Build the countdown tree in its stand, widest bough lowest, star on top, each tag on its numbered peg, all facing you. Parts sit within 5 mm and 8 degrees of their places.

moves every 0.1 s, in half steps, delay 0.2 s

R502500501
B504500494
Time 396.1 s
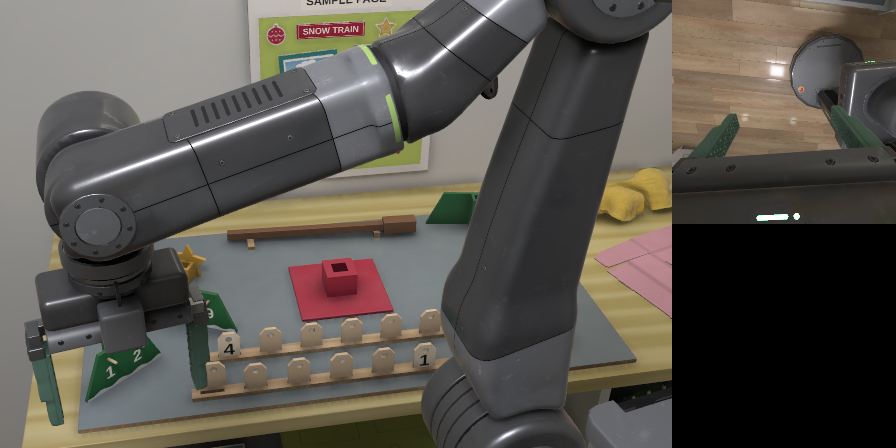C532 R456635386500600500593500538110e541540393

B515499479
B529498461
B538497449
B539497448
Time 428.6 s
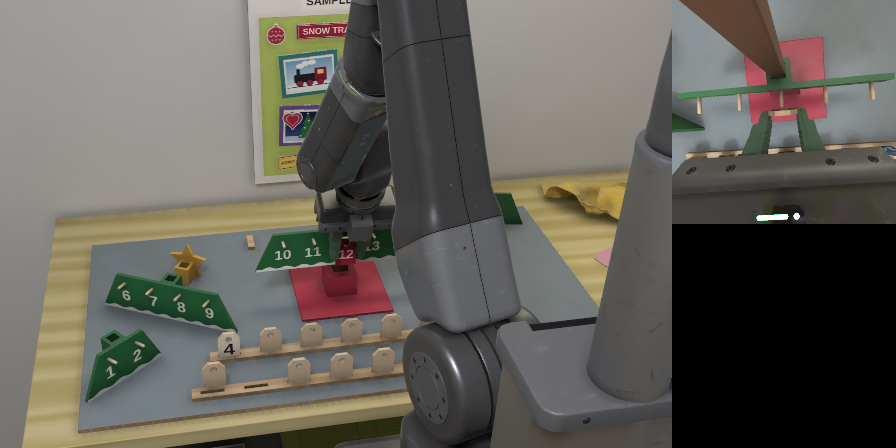C532 R504687521489594532598505519030e515552456

R498504517500500500510
R498502508500500500506
R499500502
hold
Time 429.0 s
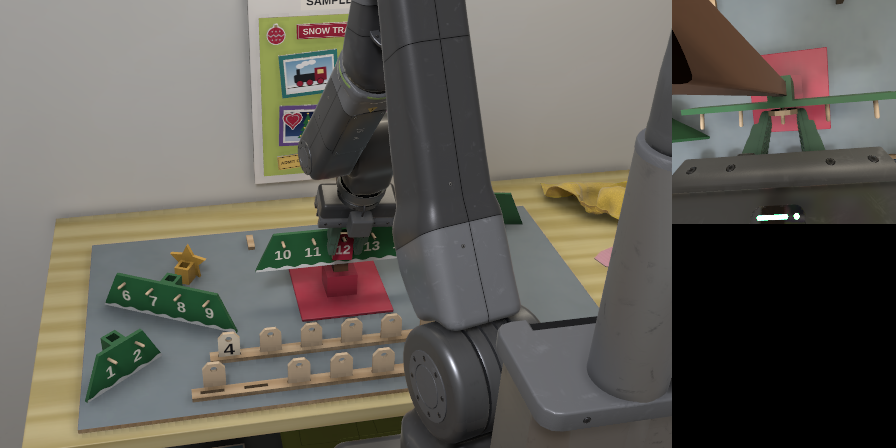C532 R503688525486594532598508520030e515553459

hold
hold
hold
hold
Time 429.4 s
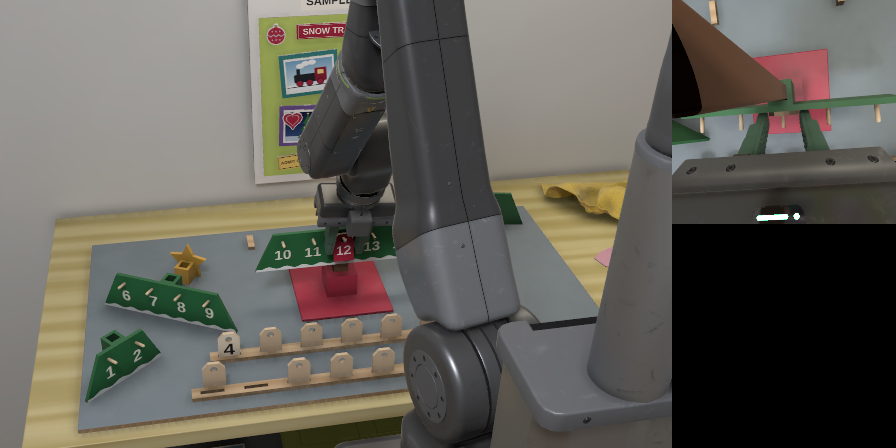C532 R503688526486594532598508519036e515554460

hold
hold
hold
R499498497
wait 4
R504488487
R512480472498500499500
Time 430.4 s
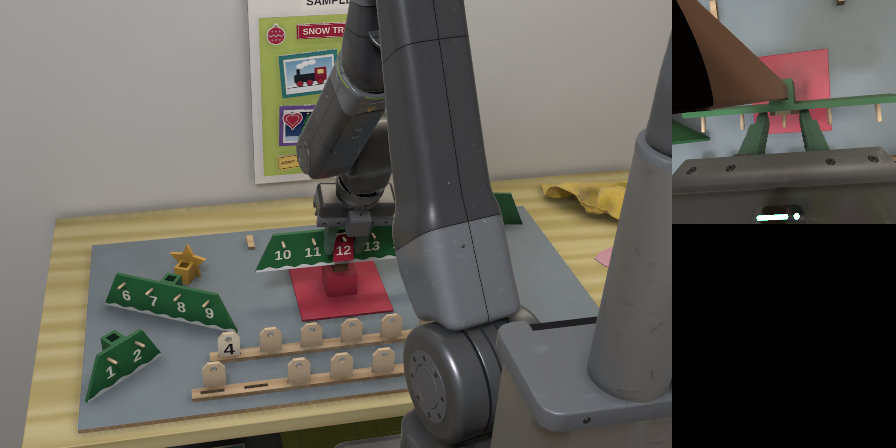C532 R503688525486594532598508519036e514553460

R525480459485498495500
R539488453470498489506
R558510446453498483500
R572534440441498479500
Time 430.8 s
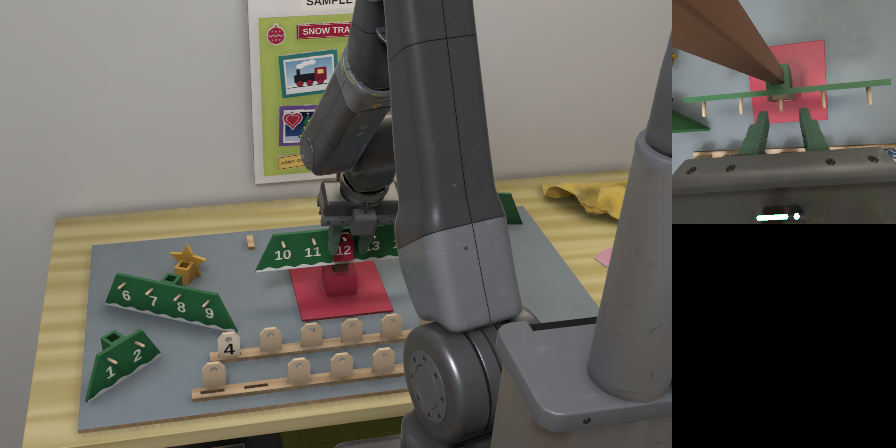C532 R505685520487595528598507520036e517551455

R561550450443496480500
R538556461453496483500
R518550473470498489500
R508540484487500496500
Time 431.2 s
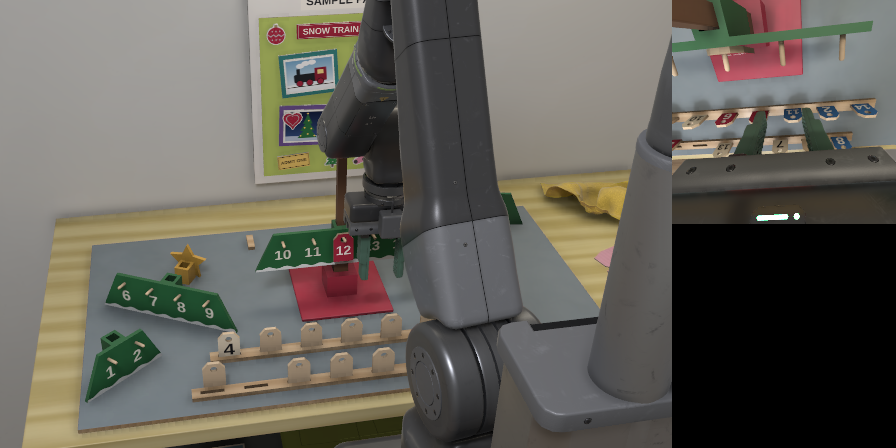C532 R518691509499600491598502520042e518555464

R503524490496500498500
R501512494
hold
hold
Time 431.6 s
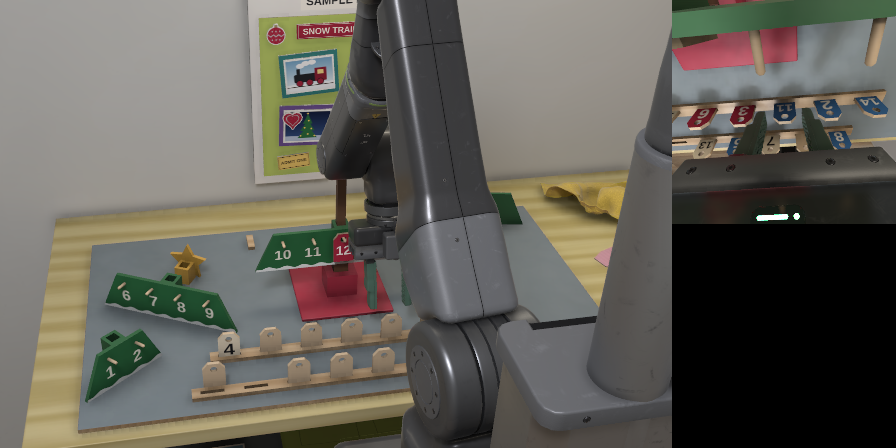C532 R520700505504597476598500520042e515562474

hold
R503516495
R503532490500502500500
R504534488
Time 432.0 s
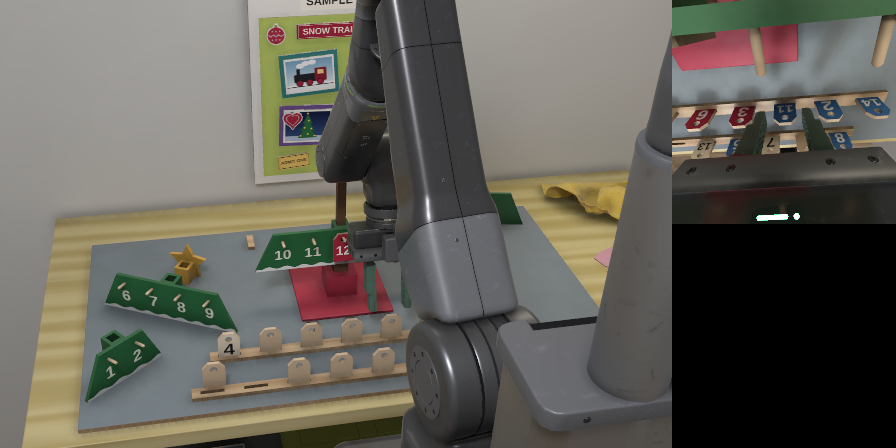C532 R520701505505597477598500520042e515562474

R502524492
R501512494
hold
hold
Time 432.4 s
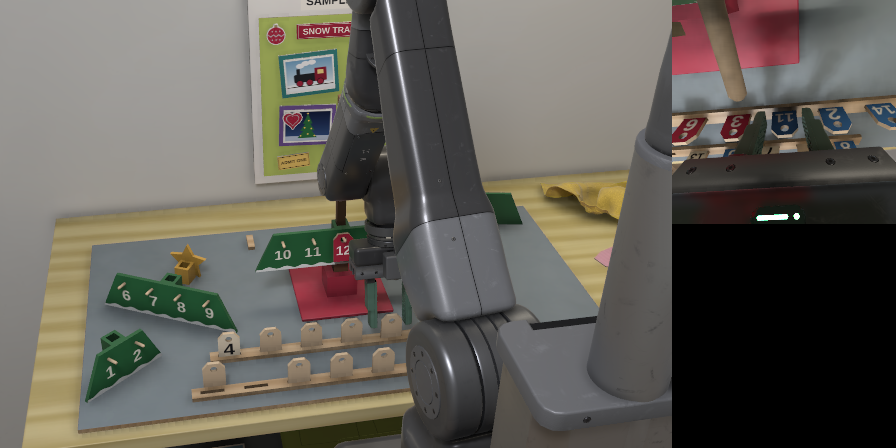C532 R521707503504597476598500519042e514566478

R501498498500500500460
R501500498500500500460
R501500498500500500460
hold
R501500498500500500490
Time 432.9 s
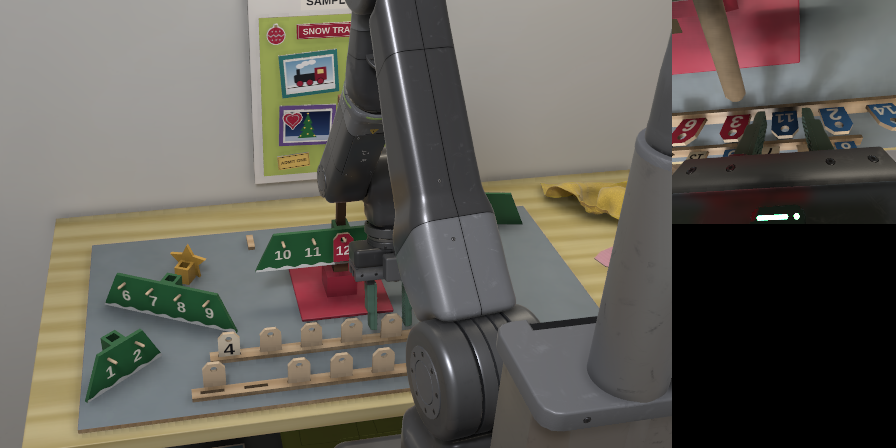C532 R521707503504597476598500519033e514566479

R501500498500500500490
R500500500500500500490
hold
hold
hold
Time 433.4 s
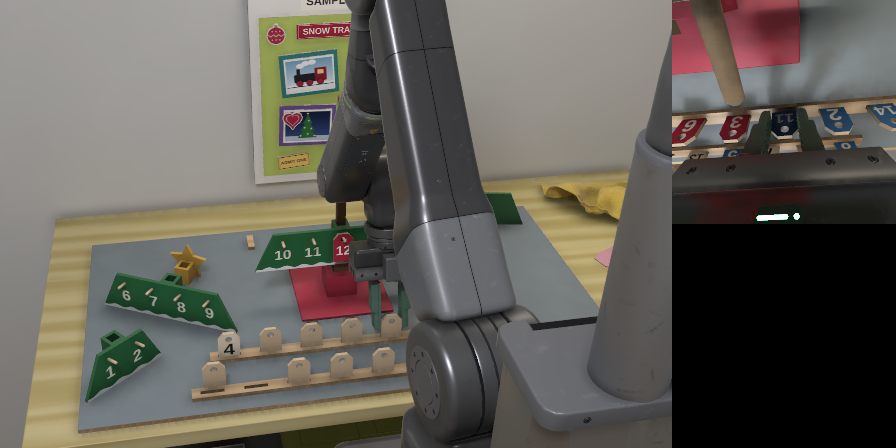C532 R521707503505597476598500519030e514566479

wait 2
R501486498500498500500
R501472498500492500500
R500466496502470501500
R500468491502446501500
R497466487500426500500
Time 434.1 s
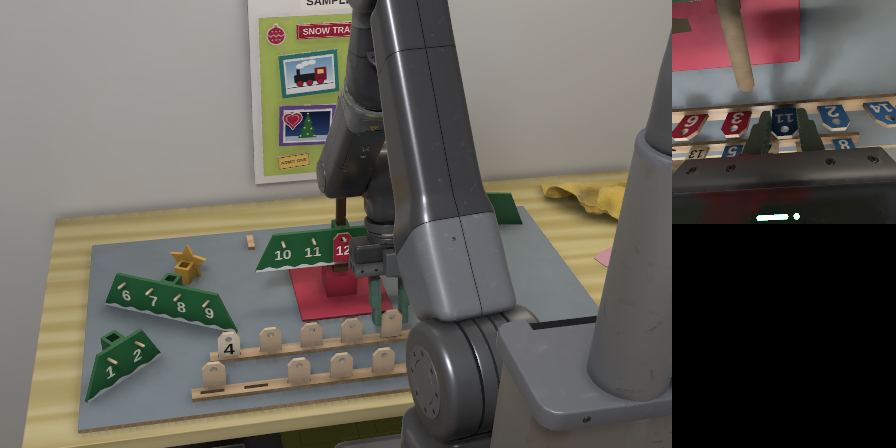C532 R521705503505597476598500522030e514564477

R496464487500414500500
R493464487502408501500
R491464487502408501500
R489466486502408501500
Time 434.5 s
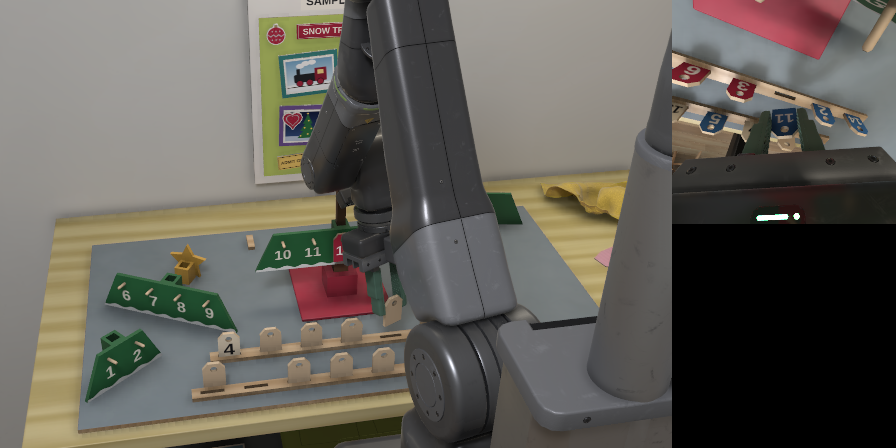C532 R520697501515597482574501567030e512559468

R487466485500408500500
R485466486500408500500
R484466487501408503500
R482468487501408503500
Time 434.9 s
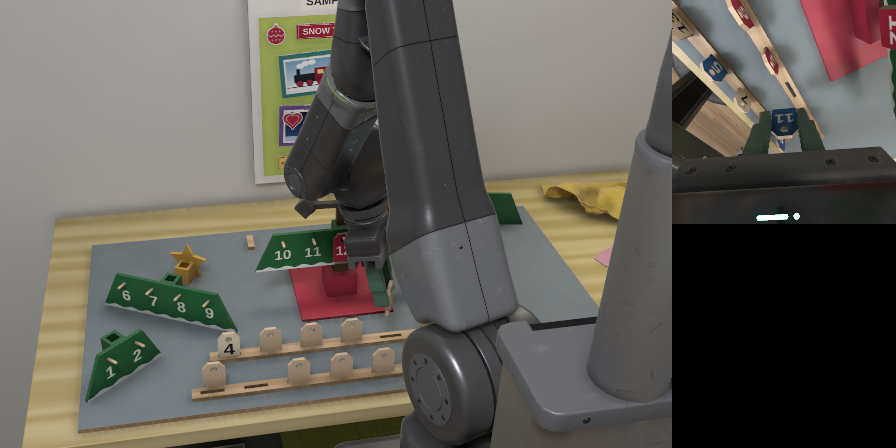C532 R518690499523597496514500599030e511553456

R479468485499408502500
R476470486500408500500
R473472487499410502500
R467476490499408502500
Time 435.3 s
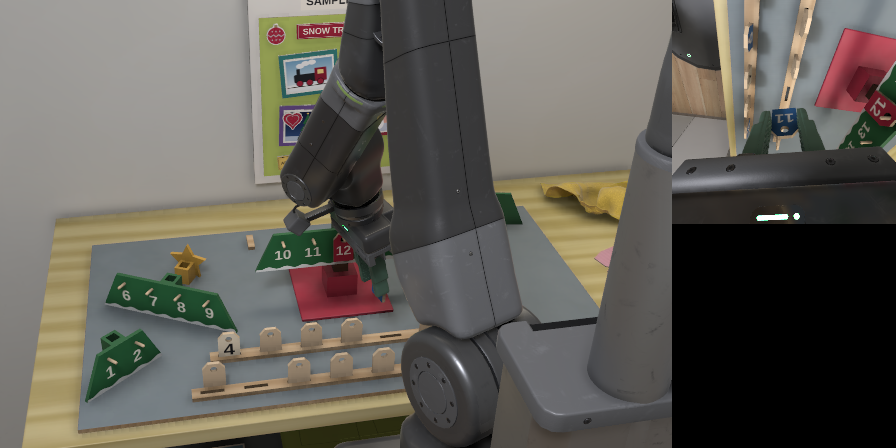C532 R513683496519598511448500585030e515547444

R464480496499408502500
R462490504500410500500
R460502513500414500500
R462516528500432500500
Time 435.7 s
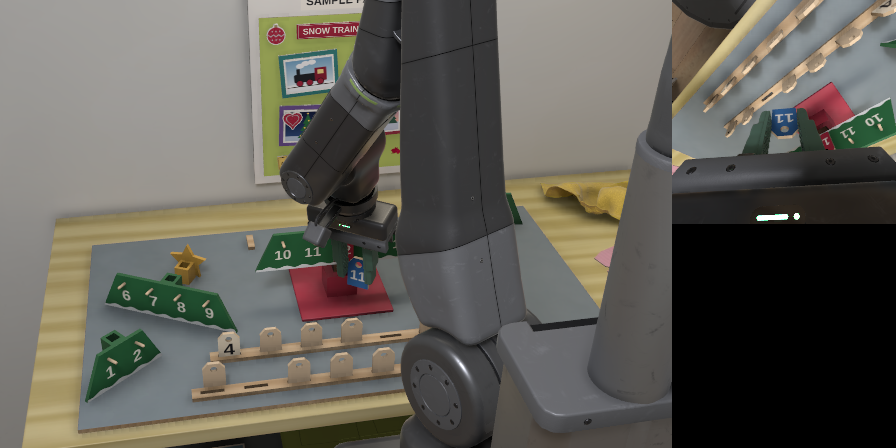C532 R507678494507598520406500533030e519544435

R464526545500454500500
R466534568500478500500
R470538583500492500500
R480528575
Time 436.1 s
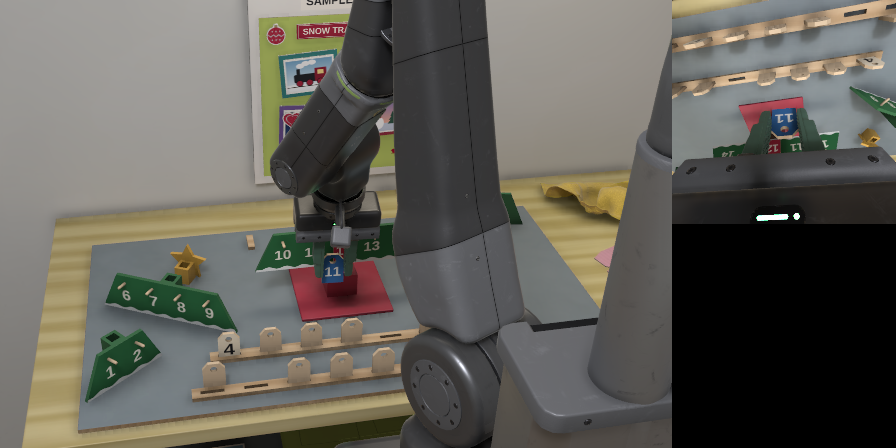C532 R498681500496598521401500483030e515546440

R488514555500500500500
R496502530
R498500513
R500498504
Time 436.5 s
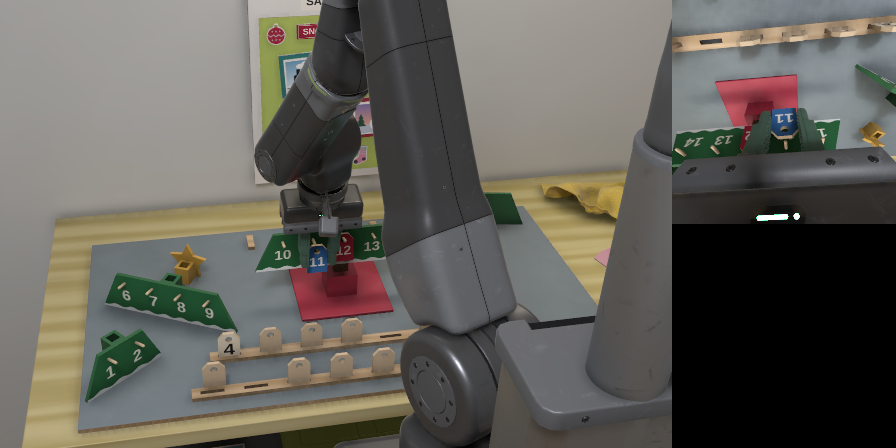C532 R493687515496598520402500480030e509552454

hold
hold
hold
R499502511
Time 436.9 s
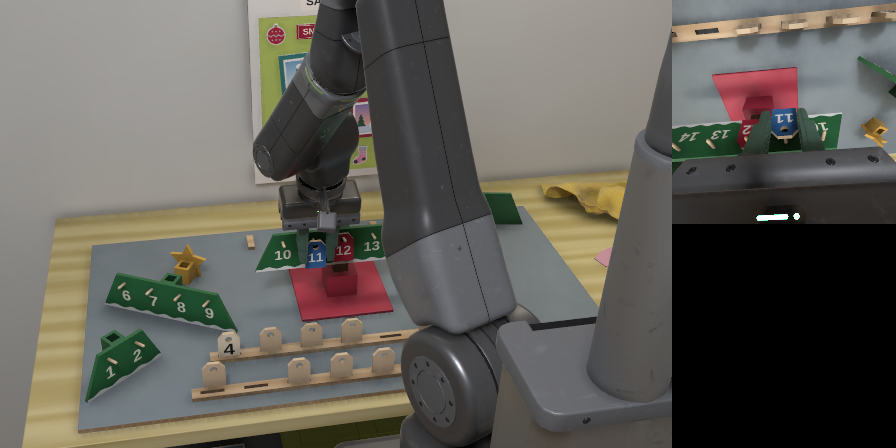C532 R493687518496598520402500480030e508553456

R496504522502500501500
R496506525
R496504521502500501510
R498502513500500500506
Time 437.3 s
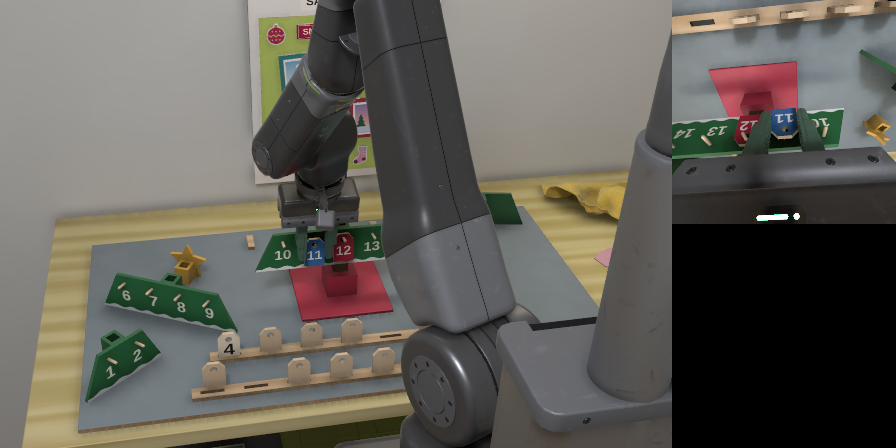C532 R492688521495598521402500480030e508554457

hold
hold
R501498498
hold
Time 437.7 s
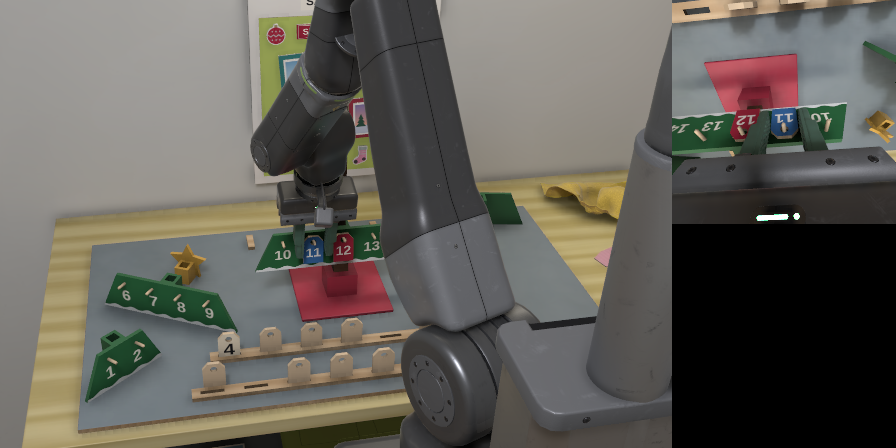C532 R492688523495598520402500480036e507555460

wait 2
R504488487
R506480470498500499500
R504482444490500497500
R497490425479500496506
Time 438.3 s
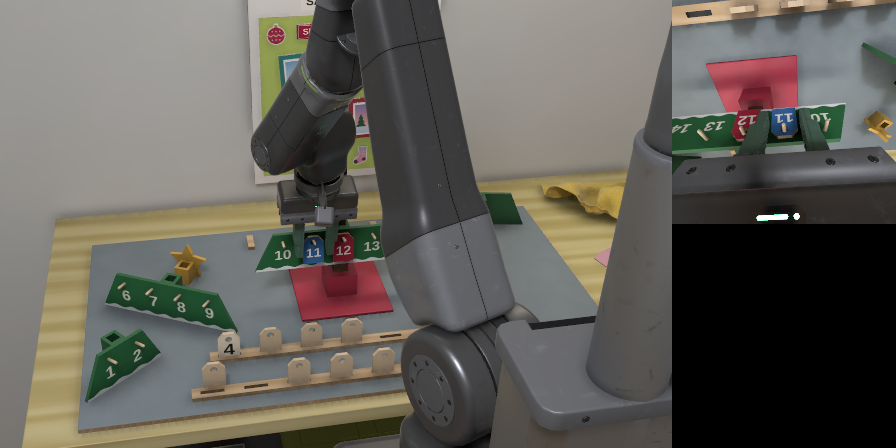C532 R492687522496598520402500480036e507555459

R490506403471500495500
R485518387465500494500
R482530384462498492500
R484536389462498492500
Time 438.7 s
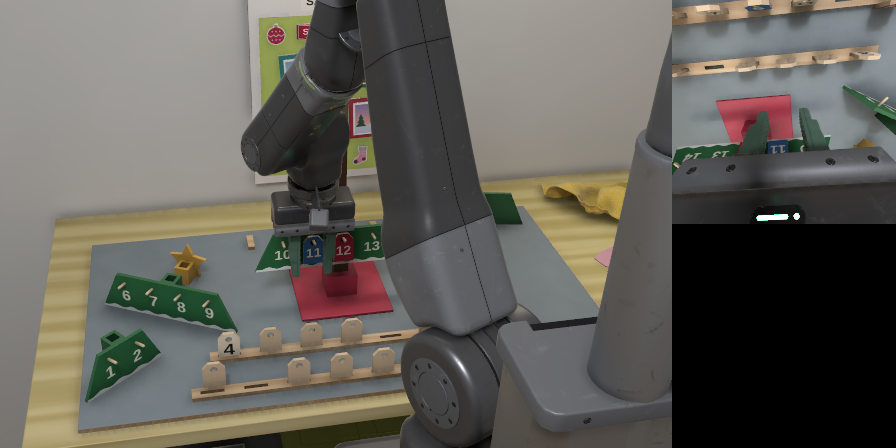C532 R491687504499600505402500480036e508552452

R487540411468500493500
R492540436476500495500
R498536463
R503530481496500500500
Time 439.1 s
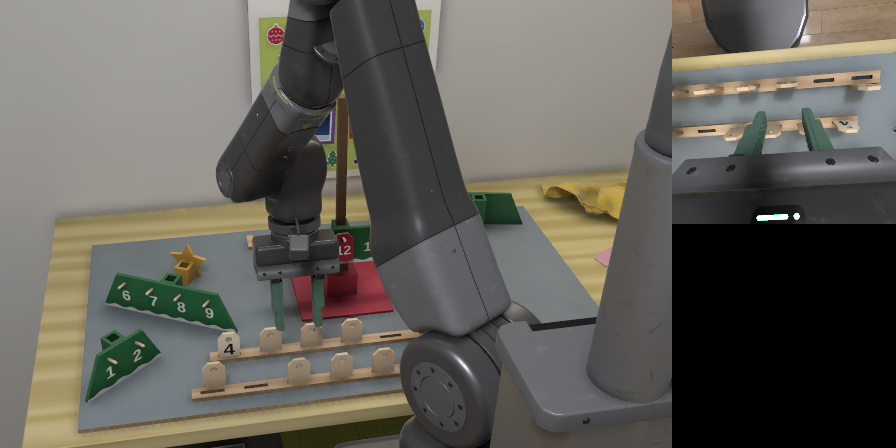C532 R487694483504598480402500480042e501554453

R502520492497500501500
R502510496
hold
hold
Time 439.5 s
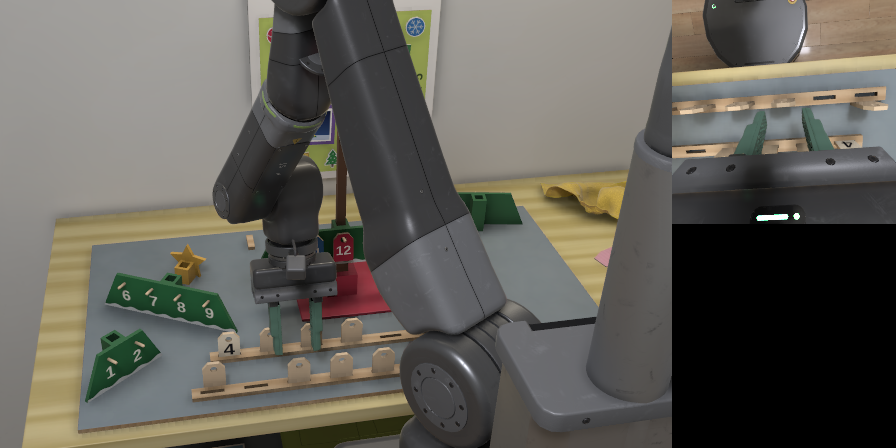C532 R487700480505597476402500480042e496558457

R501500498
hold
R501502498
R503516495
R504530493500502500500
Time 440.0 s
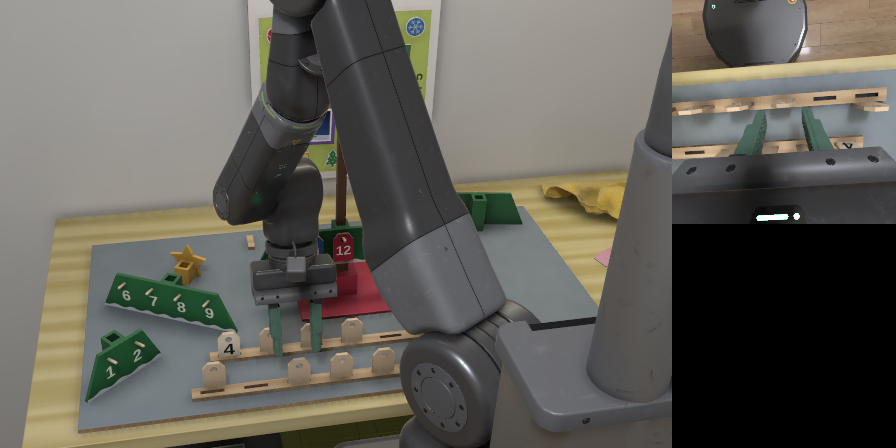C532 R487700480505597476402500479042e495559457

R504532493
R504524493
R503512495
hold
